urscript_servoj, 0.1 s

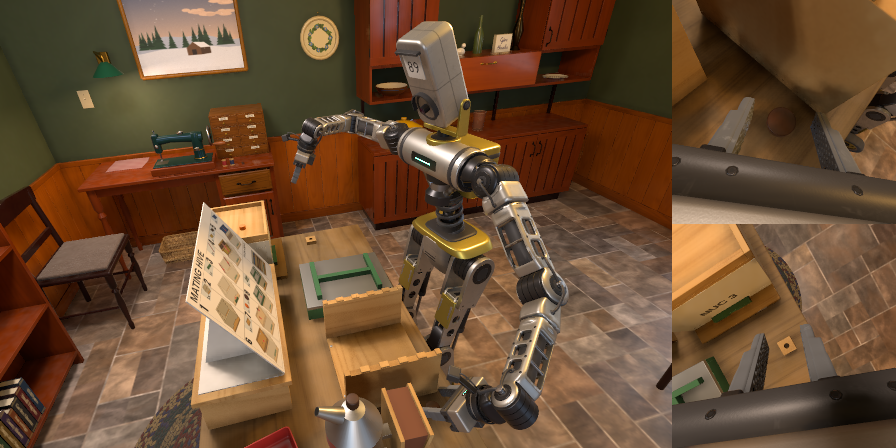R joints 63 88 -52 123 -106 90 64, 395 -411 274, 35 -20 -91, -50 -87 0, 34. L joints 14 53 1 54 -84 91 -103, 403 470 46, 23 -67 -70, -95 -32 0, 60. Torso joints 467. Base. Camera 787 842 826, -35 -79 -51, -90 43 -5
servoj([1.1059, 1.5303, -0.9041, 2.1535, -1.8495, 1.5660, 1.1141]) # right
rq_move(176) # right
servoj([0.2517, 0.9240, 0.0115, 0.9405, -1.4741, 1.5964, -1.7910]) # left
rq_move(116) # left
set_torso([0.467])
set_base([0.000, 0.000, 0.0000])

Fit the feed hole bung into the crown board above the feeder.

servoj([0.2455, 0.9117, 0.0108, 0.9147, -1.4762, 1.5733, -1.8023]) # left
set_base([0.000, 0.000, -0.0004])
